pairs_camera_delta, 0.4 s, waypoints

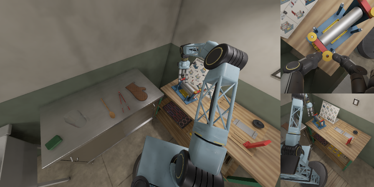R 462 -198 1012, 23 69 69, -32 72 -61, 25, tips 0 -25 178, 30 124 157, 0 23 179, -30 125 156. Base. Head 17 52. Camera 1768, 1 -61 -79

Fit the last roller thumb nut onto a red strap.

position x=-1 y=+6 z=+7 rotation rx=+0.4 ry=+0.2 rz=+0.0 grip=-15 thumb thumb_x=+0 thumb_y=+7 thumb_z=-2 middle middle_x=+1 middle_y=-10 middle_z=-3 ring ring_x=+0 ring_y=+0 ring_z=-1 | base forward=+0 left=+0 turn_left=+0.0 | head pan=-0.1 tilt=+0.0
